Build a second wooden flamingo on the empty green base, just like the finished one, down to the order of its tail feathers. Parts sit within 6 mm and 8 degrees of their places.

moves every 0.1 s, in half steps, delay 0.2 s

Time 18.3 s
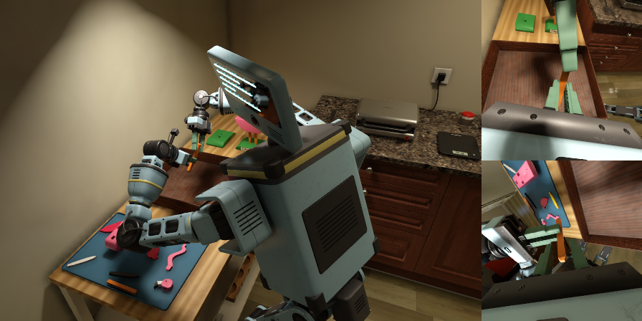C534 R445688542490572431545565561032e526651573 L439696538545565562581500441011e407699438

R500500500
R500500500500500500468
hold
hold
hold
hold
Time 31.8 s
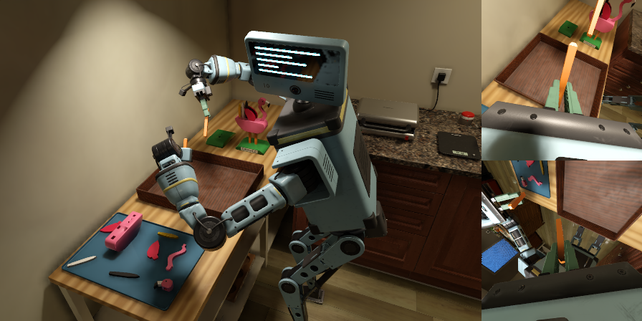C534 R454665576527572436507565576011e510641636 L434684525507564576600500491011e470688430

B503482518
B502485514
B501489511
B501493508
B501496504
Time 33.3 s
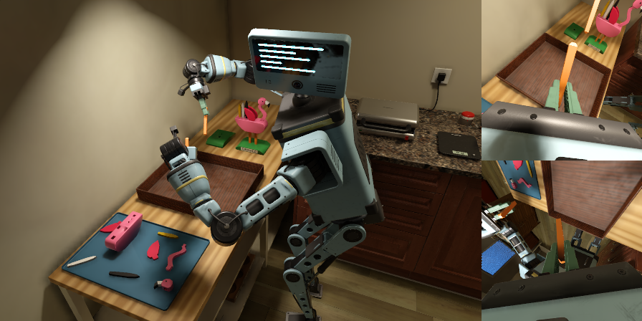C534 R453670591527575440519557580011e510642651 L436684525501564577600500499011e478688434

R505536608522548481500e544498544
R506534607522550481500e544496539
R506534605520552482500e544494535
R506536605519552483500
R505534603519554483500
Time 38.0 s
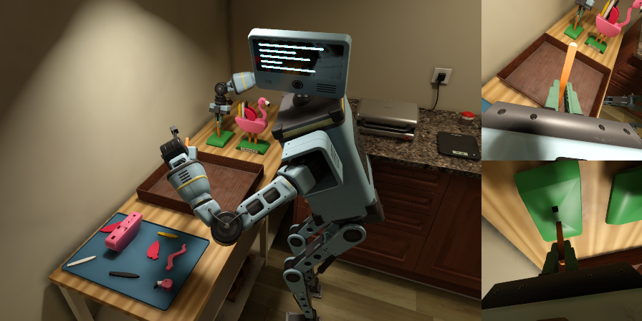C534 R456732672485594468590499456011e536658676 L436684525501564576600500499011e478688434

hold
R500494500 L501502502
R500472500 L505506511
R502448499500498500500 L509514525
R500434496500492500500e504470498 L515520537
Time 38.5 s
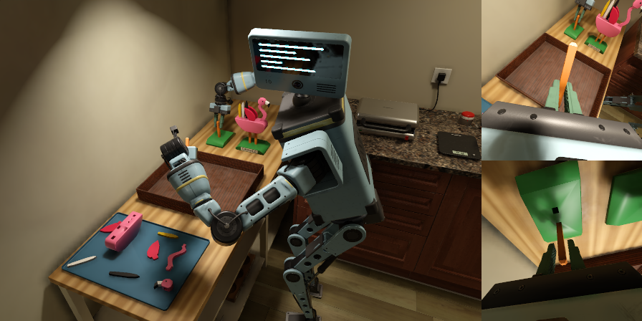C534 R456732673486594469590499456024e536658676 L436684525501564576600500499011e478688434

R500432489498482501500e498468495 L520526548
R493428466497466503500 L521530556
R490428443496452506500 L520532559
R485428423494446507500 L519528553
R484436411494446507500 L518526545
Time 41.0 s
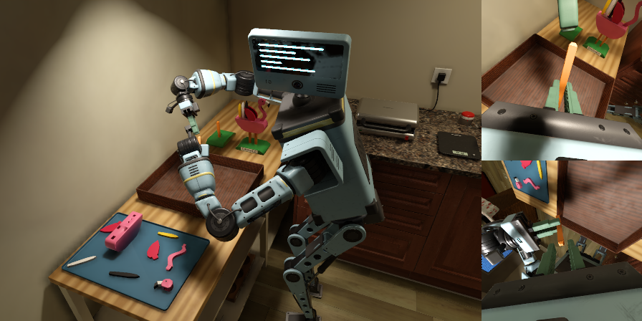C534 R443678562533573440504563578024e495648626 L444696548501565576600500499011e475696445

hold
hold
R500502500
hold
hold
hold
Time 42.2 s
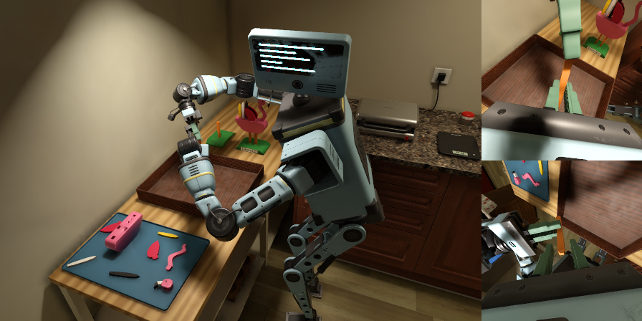C534 R447685556533572439502564577032e494652627 L444696548501565576600500499011e475696445

hold
hold
R498500501501502502468
hold
R500500500500500500500
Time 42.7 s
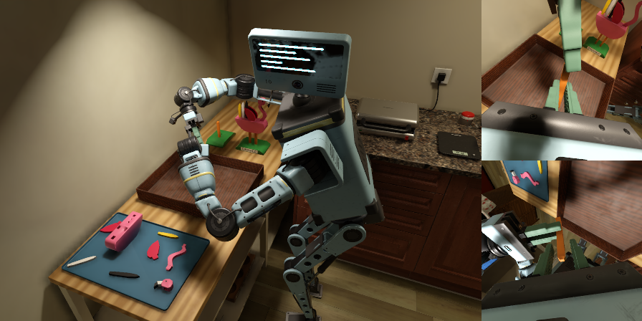C534 R447687555533572439502564577032e495652628 L444696548501565576600500499011e475696445

hold
hold
hold
L500500500501500502514
hold
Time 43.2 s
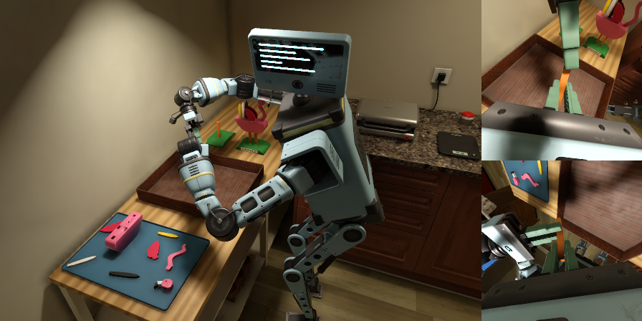C534 R447687555532572439502564577011e495652628 L444696548501565576600500499011e475696446

hold
hold
R499506512504504498500 L499494494
R500520533506512495500 L499486483
R503524560513524490500 L498476470
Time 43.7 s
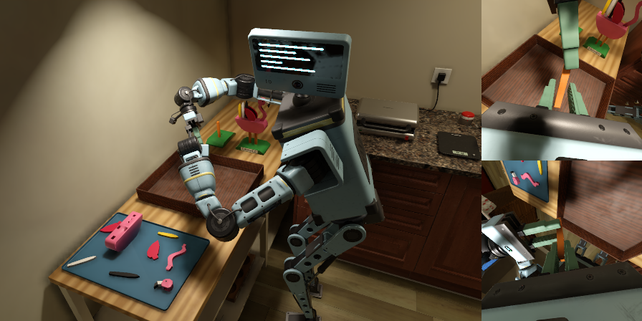C534 R447687556532573440503563578011e495652628 L444696547501564576600500499025e475695445

R506520585520536482500e532484562 L497472464
R507506602524546480500e542466569 L493470455
R509496608524548480500 L481472443
R510488610522548481500 L475474439
R511486611520546482500 L472480442
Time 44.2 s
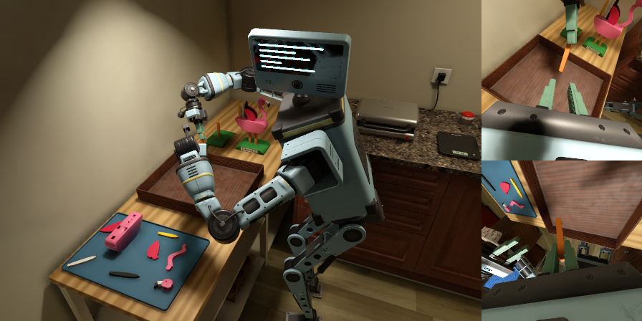C534 R448691575524578443534548581011e501649641 L442689538500564577600501499025e476693440

R512484613519546483500 L477484453
R512484613517548484500 L484488464
R513484612518548485500 L490492478
R514486614516548486500 L496496491
R514488614514548487500e551480536 L499500498
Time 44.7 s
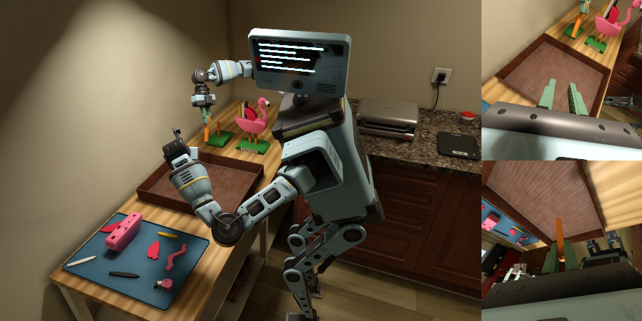C534 R451687605513585449573526563011e515643657 L437684525501564577600500499025e479689433

R512490615513550485500
R512490615512550488500
R514496614512550488500
R514500614510552489500
R514502614508552490500
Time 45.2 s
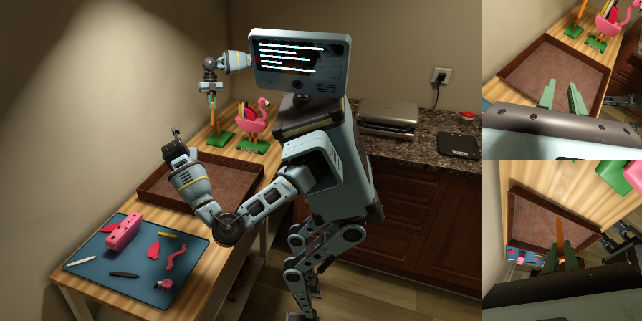C534 R455684636502590456596510525011e528639667 L437684524501564577600500499025e479689433

R513508612507552492500
R513514611507554492500e529502515
R514524608506554493500e526504514
R513536602504550494500
R509554579503536497500
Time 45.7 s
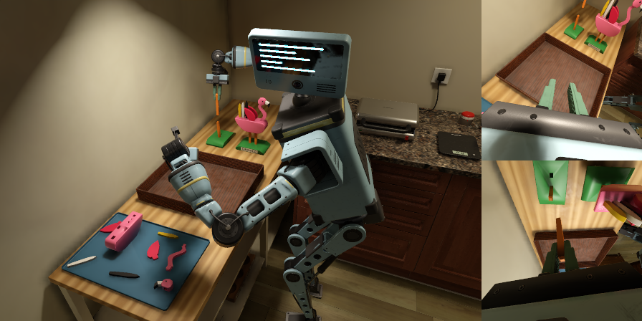C534 R458687666490593465597501476011e538640673 L437684524501564577600500499025e479689433

R505572544501516497500
R501578517
R500574504
R500570500501500502500
R500570500
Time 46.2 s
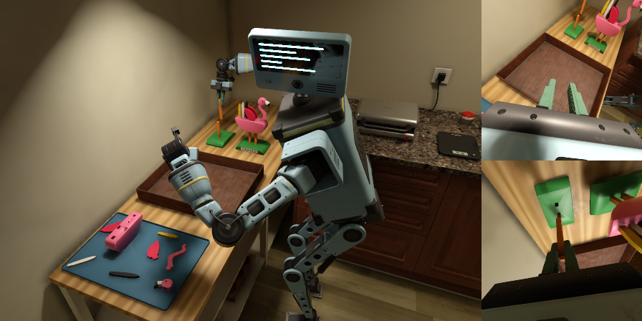C534 R460706681486594468590498456011e540648676 L436684524501564577600500499025e479689433

R500566500
R500560500
R500544500
R500522500
hold
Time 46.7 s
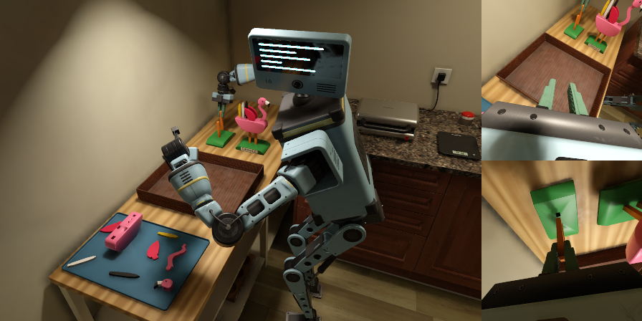C534 R460721681486594469590499456011e540653677 L437684524501564577600500499025e479689433

hold
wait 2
R499506498
R498514496
R498520496
R499520498
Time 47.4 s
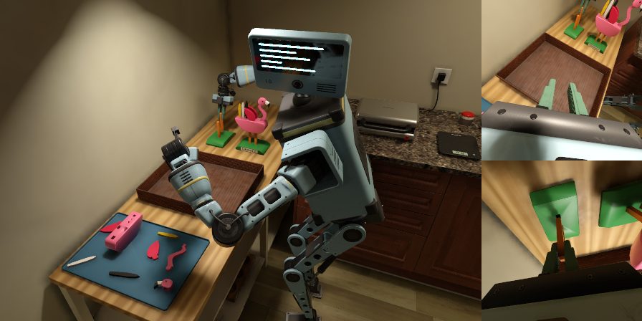C534 R460723681485594469590499456011e540655677 L437684524501564577600500499025e479689433

R500512500
hold
hold
R500516500e495498498
R500532500
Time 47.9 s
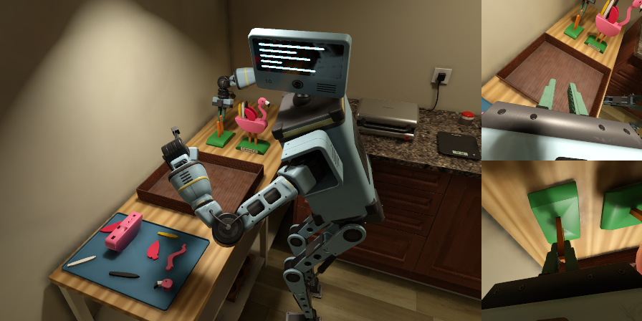C534 R460726680485594469590499456011e539656677 L437684524501564577600500499025e479689433

R502540499
R502550499
R503542501
hold
R503512501
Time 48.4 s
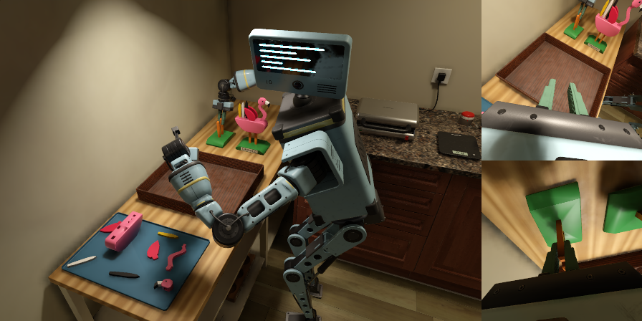C534 R460731680485594469590500456012e538657677 L437684524501564577600500499025e479689433

R501502502
R501500502
hold
R503500501502500499500
hold
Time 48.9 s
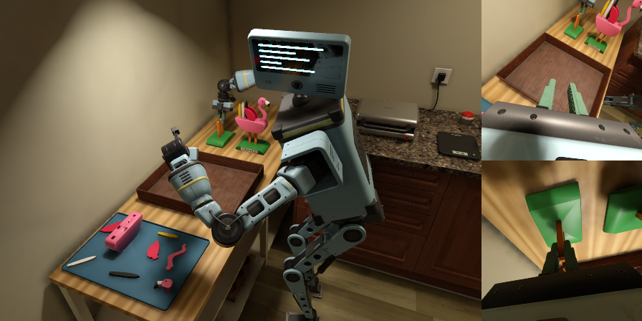C534 R460731680485594468590499456011e538657677 L436684524501564577600500499025e479689433

hold
R501500502501500497513
L500500500
hold
hold
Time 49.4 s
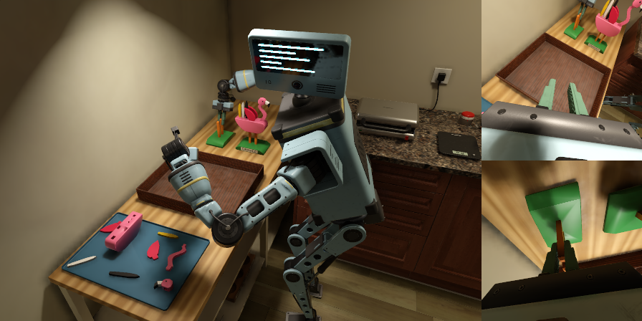C534 R460731680486594469590499456024e538657677 L437684524501564577600500499025e479689433

R500496500
R500474500
R499448498
R499430494
R499424483
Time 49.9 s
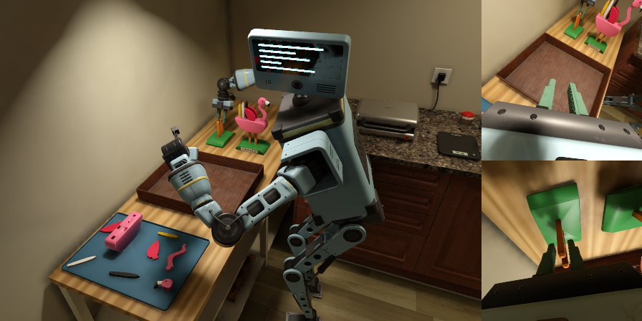C534 R460726680486594469590499456024e539655677 L436684525501564577600500499025e479689433

R494424448
R491428412500500500500
R487438388e503460492
R484450378e492460486
R484462373e483476486
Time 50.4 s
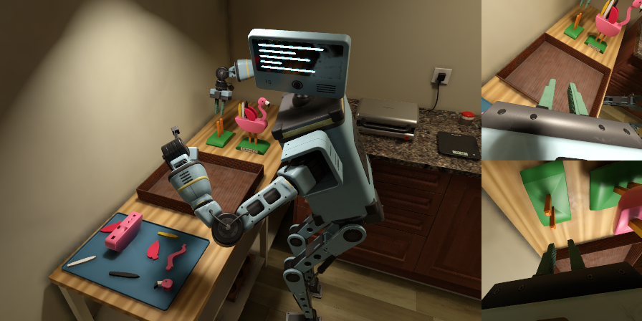C534 R458707663486594469590499456024e542646676 L437684524501564577600500499025e479689433

R486470372e476486485
R485472371
R485472371
R485474369
R485474371
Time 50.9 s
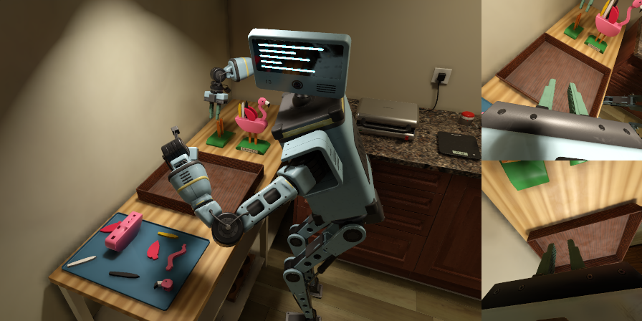C534 R455698632486594469590499456024e536640672 L437684525501564577600500499025e479689433

R485474371e448462447
R485474371499500503500e446460439
R487472374e452462436
R488472385e457462434
R490474410e467466440
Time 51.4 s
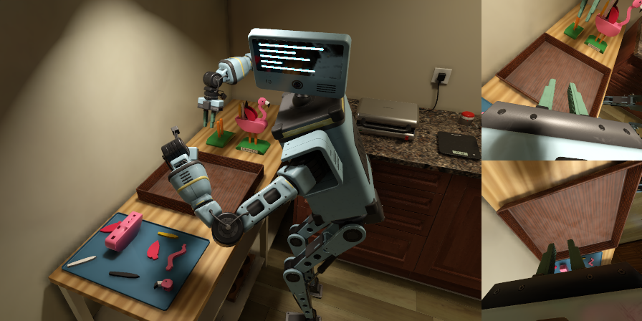C534 R451691597486594469590499456024e523631659 L436684524501564577600500499025e479689433

R493480435
R496492467
hold
hold
hold
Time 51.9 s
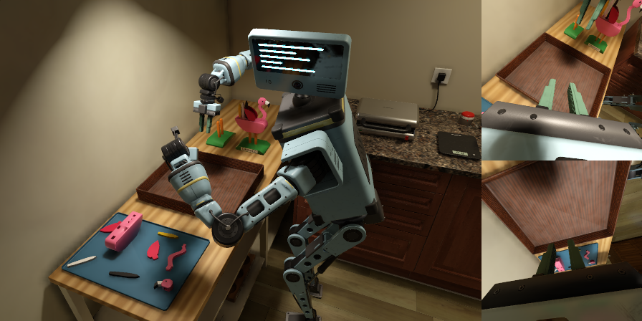C534 R449686579485594469590499456024e515624646 L436684524501564577600500499025e479689433

hold
R500500500
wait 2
B500501499
B500503497
B499507494
B498511490
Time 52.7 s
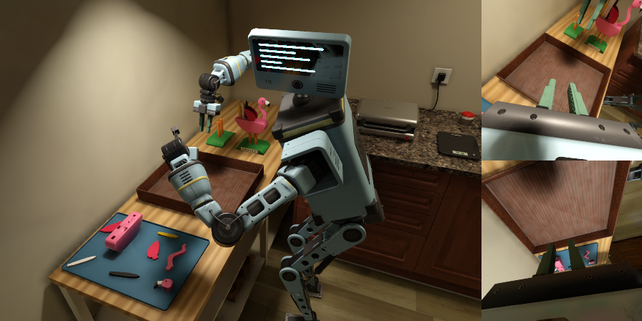C534 R450686580485594469590499455024e515624645 L436684525501564577600500498025e479689433

B498514486
B498517483
B497521480
B497524477
B497526474
